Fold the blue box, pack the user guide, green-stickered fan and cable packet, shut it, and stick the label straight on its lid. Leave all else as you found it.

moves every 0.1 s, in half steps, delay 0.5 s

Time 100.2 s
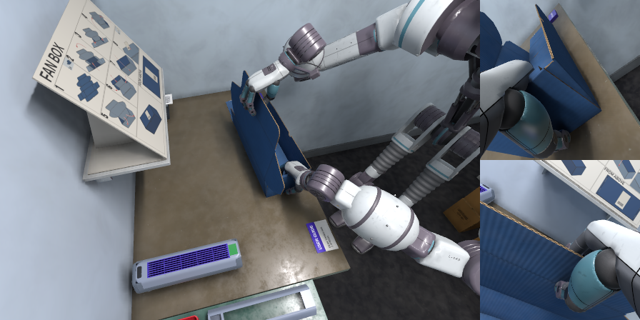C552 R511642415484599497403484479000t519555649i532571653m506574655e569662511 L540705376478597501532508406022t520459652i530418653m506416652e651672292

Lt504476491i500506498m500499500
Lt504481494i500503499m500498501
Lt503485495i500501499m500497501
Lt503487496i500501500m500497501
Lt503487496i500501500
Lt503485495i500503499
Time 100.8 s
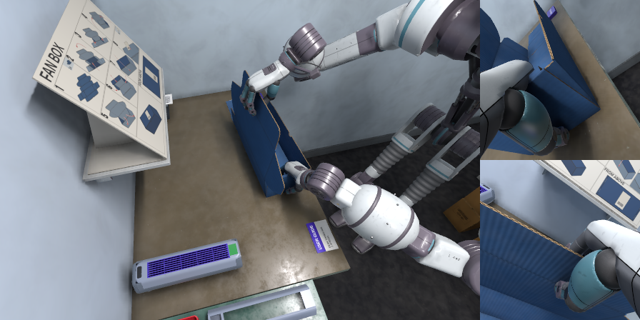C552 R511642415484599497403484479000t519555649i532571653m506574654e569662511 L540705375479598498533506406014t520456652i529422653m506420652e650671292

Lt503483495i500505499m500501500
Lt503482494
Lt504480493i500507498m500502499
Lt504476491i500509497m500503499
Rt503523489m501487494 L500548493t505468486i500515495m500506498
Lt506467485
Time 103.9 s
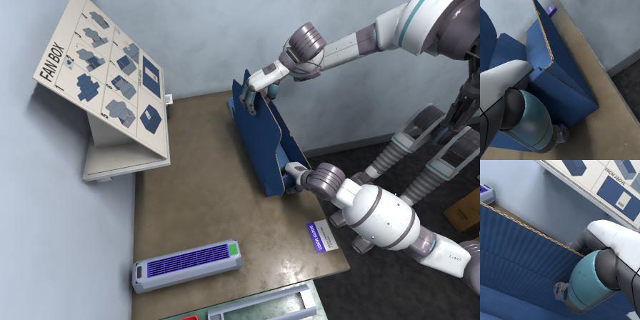C552 R511642415485599497403485479001t519553649i532573654m506575655e568662510 L540705374479598498533505406008t520452652i530424652m506422652e650671292

Rt502489503i498507501
Rt501494502i499500501m499500501
Rt501497501i499497501m499497501
R494504498i500496500
Rm500498500
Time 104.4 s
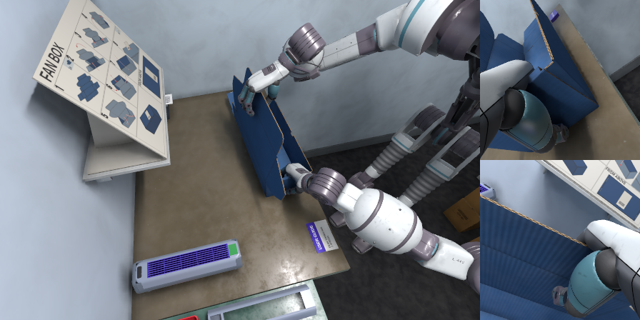C552 R511642415485599497403485479018t520543651i531581654m506582654e569662510 L541705374477597502532509406008t521452652i530424652m506422652e652671291

hold
R495504496
R494502495
hold
R495480496503492492500e474466510
R498448499505480484500e442416526
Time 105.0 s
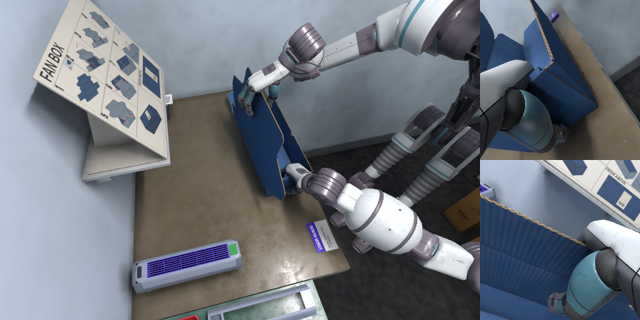C552 R511642415485599497403485479028t521534653i530582655m505582655e568662510 L541705374477597502532509406008t521452652i530424652m506422652e652671291

R499420502507470478500e425380535
R500416503510468475500e429374533
R502418504507466478500e447380533
R505430504505464481500t500501500m500499500e467390540
R514452508499458489500t500504500m500495500e501408564
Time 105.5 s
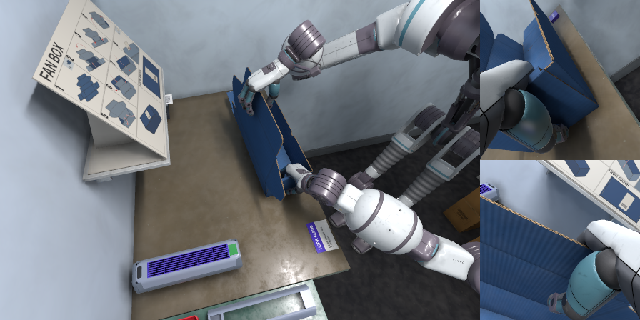C552 R511639414488599498404488475028t521534653i530582655m506583655e567660510 L541705374477597502531510406008t521452652i530424652m506422652e653671291

R521474516491454498500t500505500m500495500e534442577
R525492520486452505500t500505500m500494500e557476580
R525502517484454508500t500505500m500494500e561508565
R525506514483456509500t500504500m500494500e558554532
R526514515481454511500t500504500m500494500e558592507
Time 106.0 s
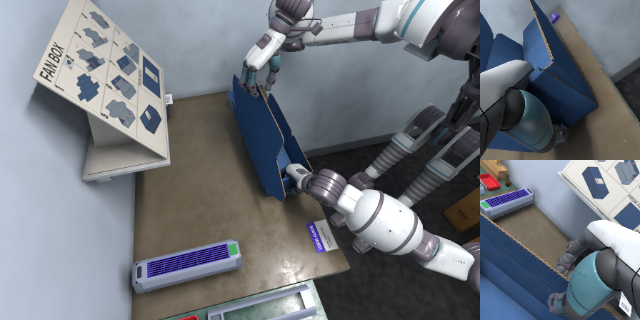C552 R514621415504600504413505451028t521534653i530583655m506582655e551631519 L541705374477597503531510406008t521452652i530424652m506422652e653671291

R531520516481452511500t500504500m500494500e562604498
R536530512482452514500t500504500m500494500
R544540506481454515500t500504500m500494500
R552562495478458519500t500504500
R557582481478466519500t500503499i500497500m500498499
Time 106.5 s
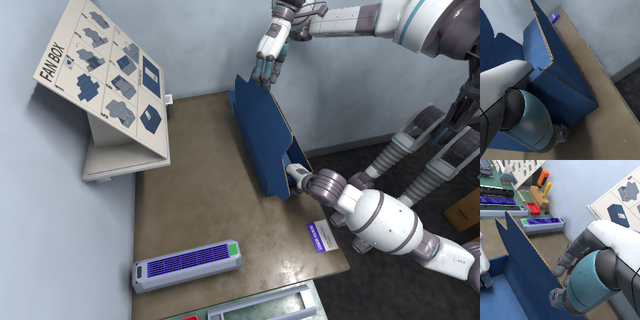C552 R521617419499600495438496421016t521541653i530583655m506573655e562627534 L541705374477597503531510406008t521452652i530424652m506422652e653671291

R559598470481476518500t500518493i500489497m501495497
R558604461482484517500t500532486i500480494m501492495e631610457
R557608456483488515500t501537483i500475491m501490494e643600456
R552618449483486515500t497531486i501480493m500493496e651586455
R549622447486484515500i501482494e650564459
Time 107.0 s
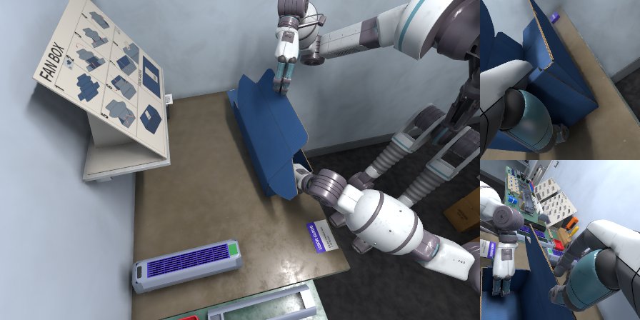C552 R533626421489595472479470407009t523544654i530583655m506564655e581654531 L541705374477597503531511406008t521452652i530424652m506422652e653671291

R549624447487486513500e647548460
R556632444490484510500e643534461
R558640441494484508500e631520465
R556648434498482506500e610508469 Li500510499
R545646431506482502500i502477493m506473489e569504472
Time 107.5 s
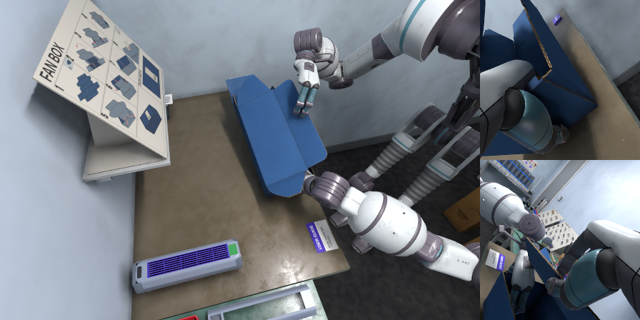C552 R549647413477585452496450413000t534554650i528575652m506559650e617682521 L541705373473596505531514406008t520453652i529425650m506424651e655672291

R521628430514486495500 L494538505
R496606434
R477576444517496488500t502524488i501491497
R471562465t502517492i501491497m502491499
R462554471t501513494i500494498m501498504
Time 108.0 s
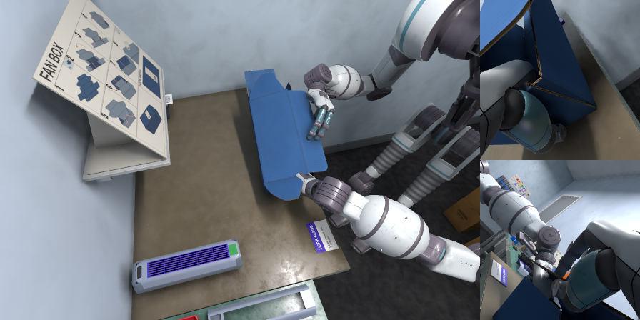C552 R564667404465565433514433427008t524555649i528581653m500586660e661690510 L541706374470595509530518406004t517449650i529427648m506422652e658674291

R460546474t500508496i500496499m500503508
R491500498498500499500t500506498i500498500m499506509 L491510495504502498500
Rt500507497m499505508
Rt500509497i500495499m500503504 Lt509468486i501512497m500506498
Rt500510496i499493498m500500501
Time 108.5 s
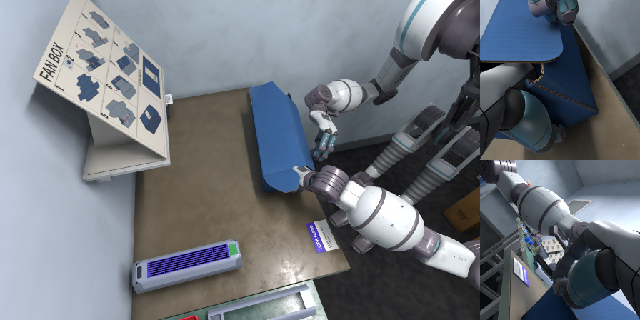C552 R567681394468568434518436426000t524558649i530572652m507555643e665692504 L541705375474596498533507406004t517450651i529428650m506421652e653672292

Rt500510495
Rt499504498i500498500m500502501
R494512495501498498500t497491503i501505502m500507503
R482528491502498494500t497492503i501503502
R474534488503498492500i500501502e467512487
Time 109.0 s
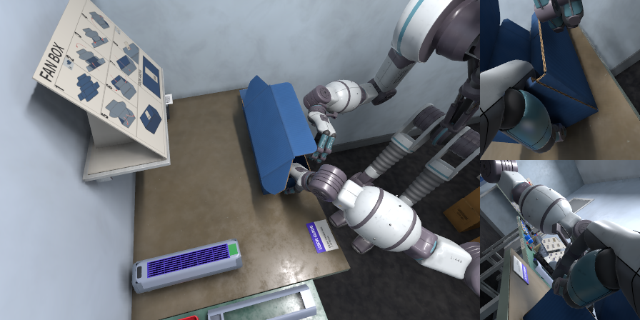C552 R565682393468568434518436426000t524558650i530573652m506558651e665692505 L539705374475597497534506406004t518450651i529428651m506423652e652672291

R474522488502498494500i500498501e470512487
R479508491i500496500e477508490
Ri500494500
Ri500494499m499503502
Ri500494500 L504514501
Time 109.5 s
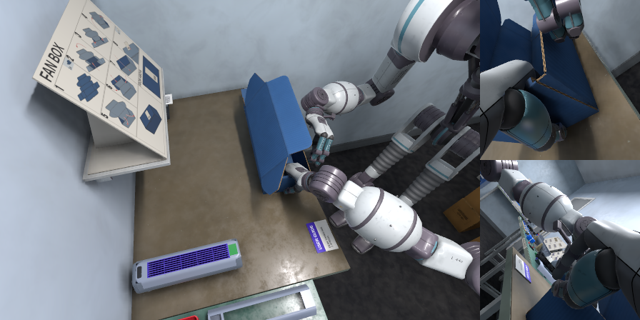C552 R564685392471569434517436425000t523553652i530577654m506563653e663692504 L539705374474597498533507406004t518450652i530428651m506423652e653672292

Rt499499500m499504502
Rt500510496i499492497m500500501 Lt505475489i500510497m500504498
R490506500t502524490i499484492m500495498 L503512500503506500500t502492497i500503499m500502499
R492506501t503528487i499482491m500494497 L501510498506510499500t500501500i500499500m500499500
R492506504t502519492i499488495m500496499 L500508497508512499500
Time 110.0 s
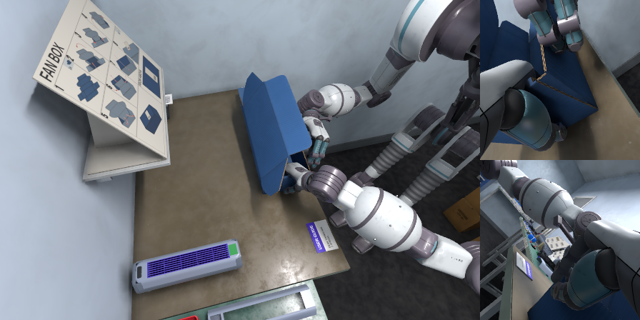C552 R562686391473570434517436425000t521550653i530570655m506561652e659694503 L539705374474597499533508406004t518449652i530427651m506423652e653672292

R492506504t501511495i499493497m500498499 L498506496510514497500
R494506505t500503499i500498499m500501501 L498504496511514499500i500502500m500501500
R495504506t499496501i501502501m500503502 L498502496510512500500t501496499
R498502506i501502501 L498502496510512500500t505500500i500492503m500498502
R500502507 L495500496510512497500m500501502
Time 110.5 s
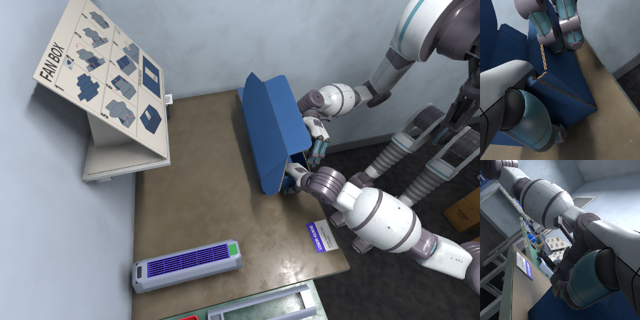C552 R562686391472570434517436425000t521554651i530565653m506561652e659694503 L539705374474597501531509405006t517451652i530427651m506422652e652671292

R500502507t500504498i500497499m500498499 L495500496510512497500m500502501
R501504506t502519492i499487494m500493496 L495500496508510499500t501497499i501500500m500499500
Rt504531485i499479490m501489494 Lt500492498i500504499m500500499
Rt504527487i499482491 Lt500490497i500506499
Rt503518492i496490495m500494497 L500502500503502500500t501488497i499506499m500503499
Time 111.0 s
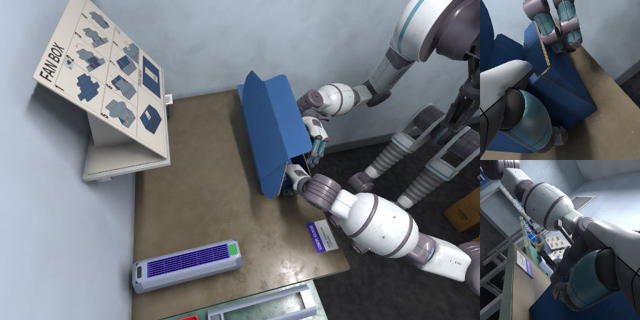C552 R561687392472570434517436425000t520551652i531568655m506564654e659693503 L538704374475596509521515403012t517455653i530423653m506422653e651670291

Rt500505498i494501501m499496498 Lt501488497i500505499m500504499
Rt500498500i496504502m499498499 Lt501490497i500503499
Rt500491502i499506502m500500501 L500500503t500493498i500501500
Rt500488503i501507502m500501501 Lt499496499i500499500m501500500
Rt500488503i501507503m500502501 Lt499498499i500498500m500499500
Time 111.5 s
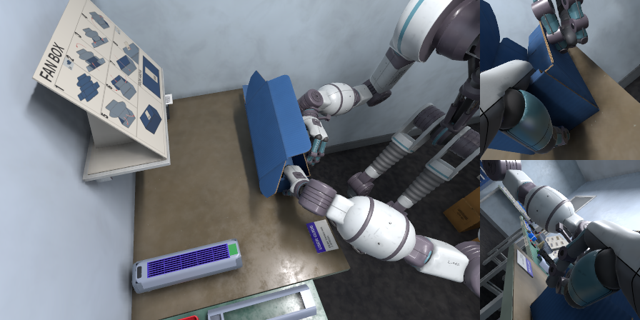C552 R561687393472570434517436425000t521561648i536558650m506563654e659693504 L538704374477596515516519403014t520455653i530421654m506420654e650670291

R502500501i501507503 L503500502t500499499i500498500
R503498502t499489502i501506502 L504500505t501499500i500498501m500499500
Rt499498500i500499500m500501501 Lt501499500
Rt502515494i499489495m500496498 Lt501495499i500501500m500501500
Rt504529488i498480491m501491495 Lt501495499i500501500
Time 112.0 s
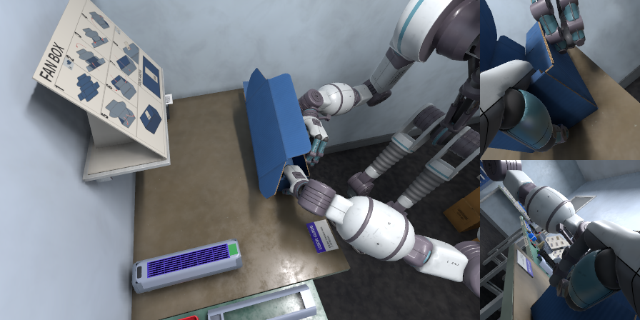C552 R561687393472570434517436425000t518559648i532563652m505563654e660693504 L538704374478596515515519403009t520452653i530423654m506423654e649670291

Rt505530487i498480490m501489494 Lt501496499i500500499
Rt504520492i497488494m501492496 Li500499500
Rt501507498i495500500m502495498 Lt502490497i500503499m500503499
R502500501t500493503i497506503m501501500 Lt503481494i500509498m500506498
Rt499487505i499507504m501503501 Lt504473489i500515495m501509496
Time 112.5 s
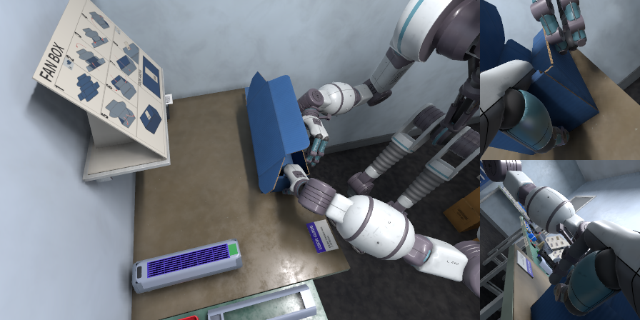C552 R561687393472570434517436425000t518551649i532566654m505564655e660693504 L538704375478596515515519403015t519456654i530420654m506420654e649670292

R504500501t498480507i500509504m500504502 Lt504475490i500511496
R498500499t498479507i501509504 L496500499502498501500t503481493i500507498m500506498
R494500495500502500500t497480506i502509504 L488500499502494501500t503483494
R489500494t497480506i502509504m500504502 L481500498503492502500i499506498
R490502493500502500500t496480506i503510504 L481500498503492502500t502485495i499504499m500505498
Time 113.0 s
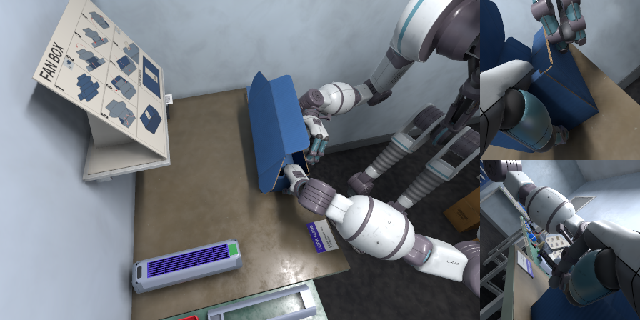C552 R562687393472570434517436425000t520570643i532559651m505561653e660693504 L538704374478596515515519403006t519451652i530426653m506423654e649670292

R490502493500502500500 L481502498502492501500t502488496i500502499m500504498
R490500493500504500500 L480500497502492501500t502490497i500501500
R489498494t496482506m499505503 L480500497502492501500t502492497i500499500m500503499
R489500494 L481502495500492503500t501493498
R488500493502502501500 L482502497500492503500t501493498
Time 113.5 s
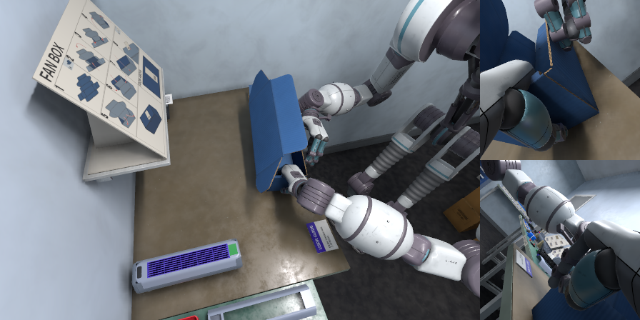C552 R561687393472570435516436425000t520567642i532559653m505560653e660693504 L536704374478596514519519404005t519450652i530427653m506423654e649670292

R489500494 L482502497503492502500t501494498m500502499
R490500493500504500500m499506502 L486500499503494502500t500498499m500501499
R490500493 L494498501t500500499m500500499
R490500493 L499496502t500501500i500499500m500499500
R489500494500502500500e494506488 L499496502t500499500i500500501
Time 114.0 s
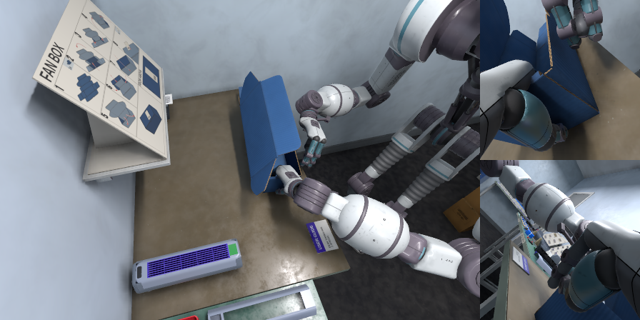C552 R558687391470570435515436424000t520566642i533559653m505560653e658694502 L531704373477596512526518405006t519451652i530425653m506423654e647670294

R494500495t496475507i503510503m499506503e497506488 L499494502i500501500
Ri503509504e500502493 L499494502i500502500m500501500
Rt496476507 L500494500t501494498i500503499
R500500500t496476507 L502492501t501493498m500502500
L502496501t501492498
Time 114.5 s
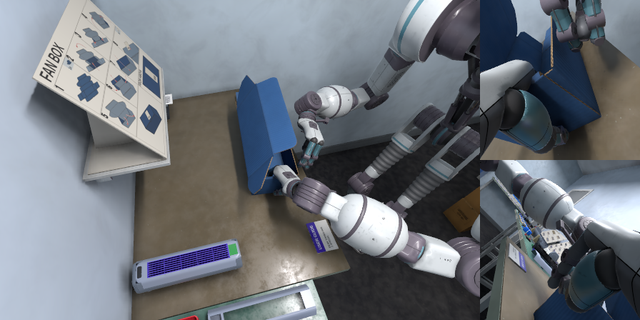C552 R555687389469570436513437424000t519566642i533559653m504560653e656695500 L529703373476596512529519406012t519455653i530425653m506421654e646670294

Lt501492498m500502499
Rt496474507 Lt501492498m500502499
Rt496475507i503509503m499506503 Lt501492498
Lt502492498m500502499
Li500501500
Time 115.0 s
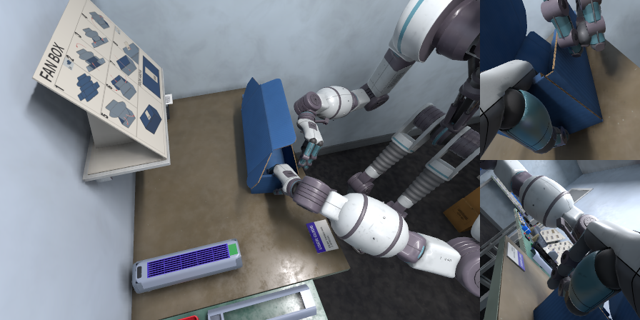C552 R555687389468570436512437424000t519563642i533557653m505560653e656696499 L529702373475596512529519406011t519456653i530427653m506421654e646670294

Lt502492497
L500498500
Li500501500m500503498
L501498498
Lt502492497
Rt497477507 Lt503491497i500502500m500504499
hold
R501500496500504500500m498507504 L497500500501502498500i500501500m500503499
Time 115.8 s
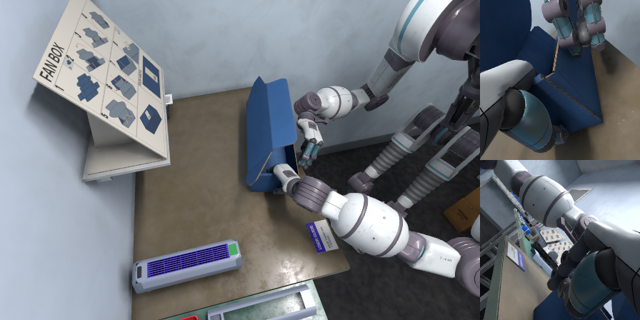C552 R555687389468570436512437424000t519561641i532555652m505558653e656696499 L528702373475596512529519406008t519453653i530428653m506421654e646670294

R504500488500512500500i503511504e525502487 L496500499501506496500t503491498
R506500479500520500500e533498493 L494500501499512494500
R508500476500526500500e534494501 L494500501499514494500
R508500476500526500500t497478507m499507503e534494501 L494502501499516494500
R508500476500526500500e537496491 L494504501500516493500
R507498478500522503500e534498486 L494500501500512493500i500502499m501503499
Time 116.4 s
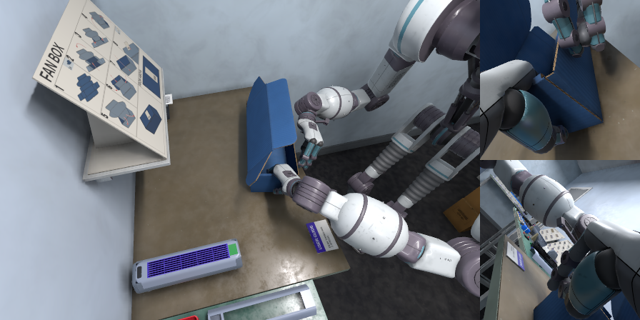C552 R555687388467570437511437423000t519560641i532555652m505558653e656696499 L528702373476596512528519406007t519453652i530429653m505421654e646670294

Rt501505499i499494497m501497498e522498491 L496500502501506496500
Rt504522494i497484494m501492495
Rt506532490i496478490m502488493
Rt505525492i496485493 L500500500m500501500
R498500499t504513496i499491495m502495497 Lt501491497i500503499
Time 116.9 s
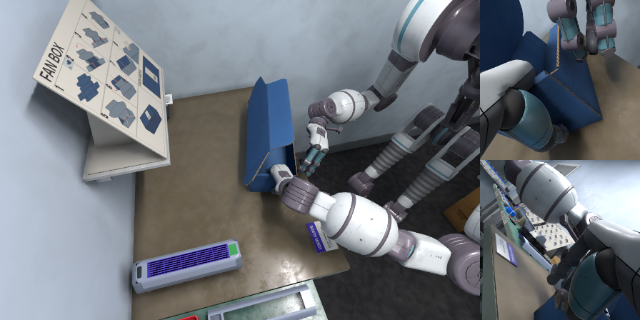C552 R556687382455571445494437423005t516540647i535565656m503565656e664695497 L527702373483598514517517403007t520452653i530428653m505422653e639667295

Rt506506498i506493497m502497498 Lm499501500
Rt504500500i505497499m502499499 L500504500t501492497
Rt501492502i499506502m501501500 L500510500i500503498
Rt500485504i499510503m500503501 L500514500i500504498
R500500500i500509503m500503502 L500518500
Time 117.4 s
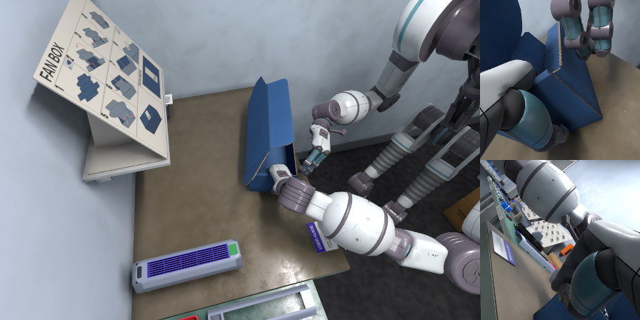C552 R556687382453570447493437423000t515553645i526557652m503561653e667695496 L527702373484598514515516403007t520452653i530428653m506422653e637666296

Rt500492503i500504502m500501501 L500524500
Rt502513497i499491498m501495498 L500528500
Rt504528490i496479490m501490494 L500532500m500501499
Rt505529489i497479490m501489494 L500532500
Rt504520492i500485492m501493496 L500532500m501500500
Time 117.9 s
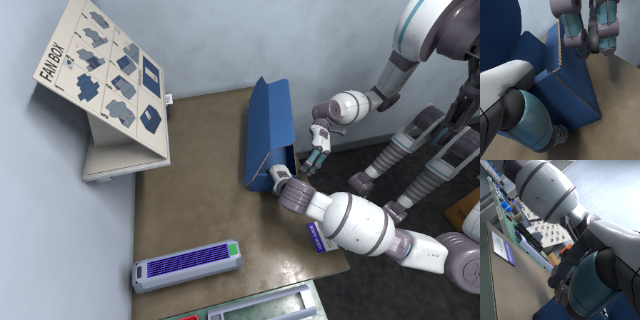C552 R556687381453570447493437423000t518550646i533560653m505563654e667695496 L527703373484598514516516403006t519452652i530428653m505422654e637666296

Rt505513495i505489495m501496498 L500534500i500504500
Rt504505497i506493497m502499499
Rt503498500i506498500m501501500 Lt503493498
Rt501490502i500505502m500503501 Li499503499m499500500
Rt500487504i499508503m500504502 Lm499499500
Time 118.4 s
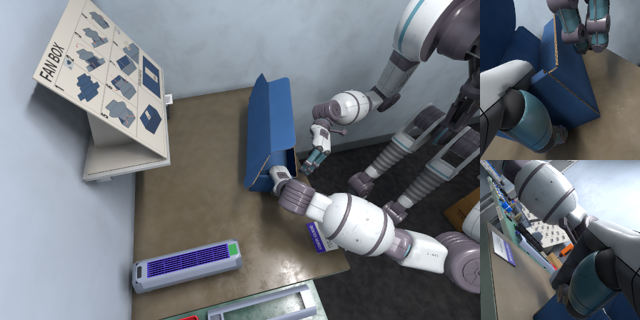C552 R556686381453570447493437423000t516552647i526559653m504560652e667695496 L527704373484598514516516403006t518452652i530428652m505422653e637666296

Rm500503502 L500530500m499500500
R494500498t501505499i499496498m501498499 Lm500501500
R488500499t503523493i498484493m501492496e486498512 L500534500t504492498m500502500
R483502499t505532488i498478489m501489494e473496522 L500536500t504492499m500503500
R480502500t504523491i498485492e466496527
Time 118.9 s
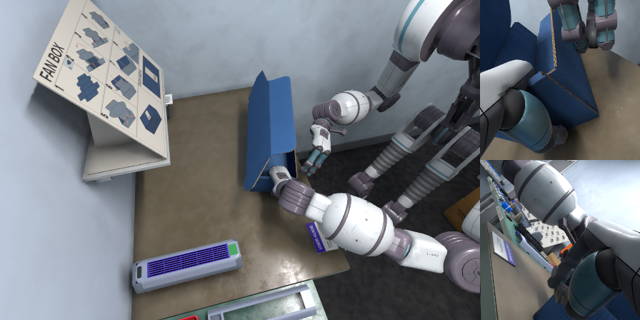C552 R556686382453570447493437423000t519547647i532560654m505562653e667695496 L527705373484598514516516403006t518452652i530429653m506422653e637667297

R480502500t503513495i499490495m501496498e470498522 L500538500
R481500498t505506498i505493497m501498499e476502512 Lt505492498m501502500
R480502497t504498500i505498499m500501500e483504502 Li501502500
R480502497t501491502i500504502m500503501e485504496 Lm501503500
R481502498t500487503i500507503m499504502e487504497 Lm500503499
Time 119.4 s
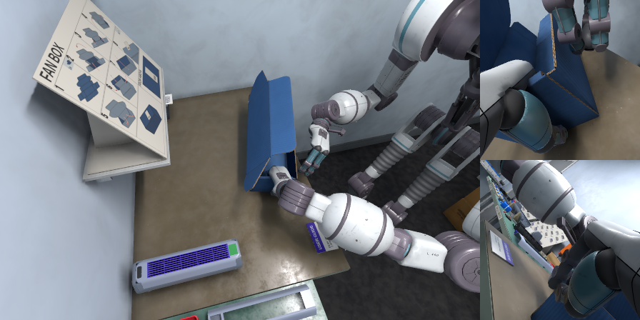C552 R555686381453570447493437423000t519551647i532558653m505560652e664694498 L527705373484598514516516403006t518453652i529429653m505423654e637666297

R486502499e491502498
R491502498t500497501i499500500m500503502e496502499
Rt502515496i498489495m500498499e498500499 Lm500503499
Rt504529490i497480490m501494497 Li500501500
Rt505530489i498480490m501492496
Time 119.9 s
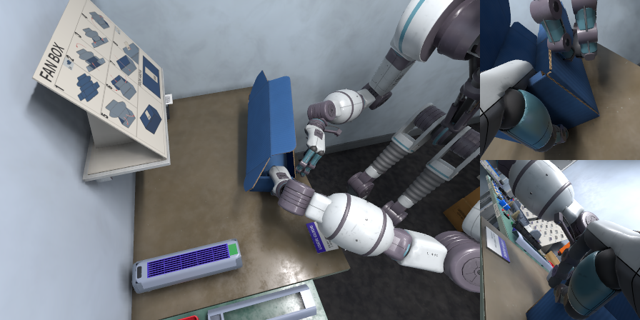C552 R551686381453570447493437423000t519548648i532561654m505560652e658695500 L527705373484598514516516403006t519453653i530429653m506424654e637666297

Rt504521491i500485492m501494497 L496504499t504490497i500503500m500505498
Rt505514494i504489495m500497498 L497510500502504497500i500502500
Rt504506497i505493497m500499499 L499518502505508494500
Rt503499500i505498500m500502501 L503512500506510492500
Rt501491502i501504502m500504502 L500502500506510489500
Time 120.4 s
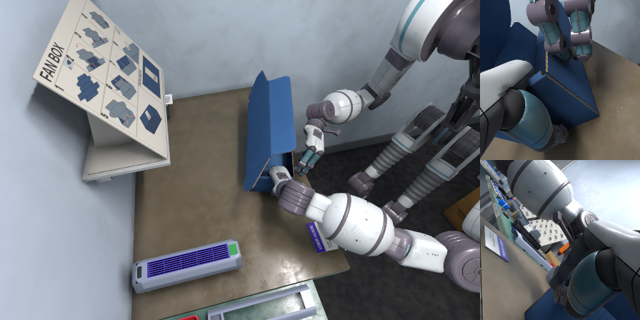C552 R550686381453570447493437423000t519549648i530559653m505560652e657695500 L527705373484598514516516403005t519453653i530429653m506424654e637666297

Rt500488503i500506503m500505503 L499492502506510489500
Ri500505502m500504502 L500482500506510489500t505489496i499502499m500504498
Rt501505499i499495498m500499500 L500484500
Rt503523493i498484492m501493496 L500490500504504495500
Rt505533487i498478488m501489494 L502498501i500503498
